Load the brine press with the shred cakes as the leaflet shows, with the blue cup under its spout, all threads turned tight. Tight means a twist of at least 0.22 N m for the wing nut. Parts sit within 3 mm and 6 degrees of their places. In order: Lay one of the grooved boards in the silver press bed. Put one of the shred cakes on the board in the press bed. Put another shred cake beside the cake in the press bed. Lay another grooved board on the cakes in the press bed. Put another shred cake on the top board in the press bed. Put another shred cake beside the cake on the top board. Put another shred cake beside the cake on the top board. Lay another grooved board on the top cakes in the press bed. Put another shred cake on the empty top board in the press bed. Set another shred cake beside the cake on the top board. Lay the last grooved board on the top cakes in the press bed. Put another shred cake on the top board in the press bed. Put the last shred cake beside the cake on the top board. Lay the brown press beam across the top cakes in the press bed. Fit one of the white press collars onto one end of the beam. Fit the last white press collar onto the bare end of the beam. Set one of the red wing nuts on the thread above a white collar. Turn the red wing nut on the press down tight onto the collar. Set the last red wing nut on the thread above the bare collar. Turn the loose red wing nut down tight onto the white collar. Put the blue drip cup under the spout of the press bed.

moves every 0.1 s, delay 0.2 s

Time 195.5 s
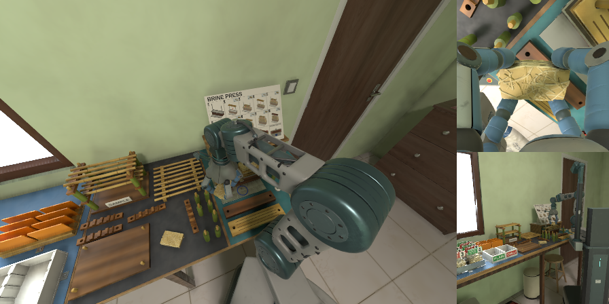C546 R498631330500600500598500522065t500458658i542500658m500542658r458500658e543552274 E525545

R527500499500527500500e521501495
R522500498499522499500e517501496
R516500498499517499500e512501497
R511500499500512500500e509500497
R506500500500506500500
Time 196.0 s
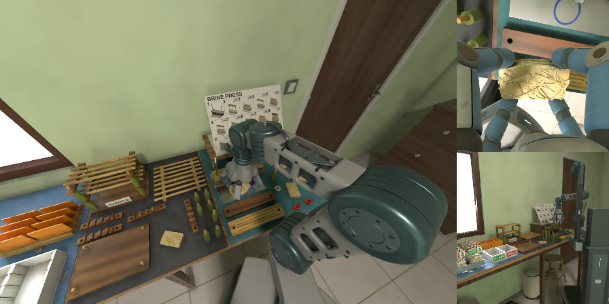C546 R513631330500600500596500471065t500458658i542500658m500543658r458500658e553553272 E525545

R502500500500502500500
R500500500
hold
hold
R497495508
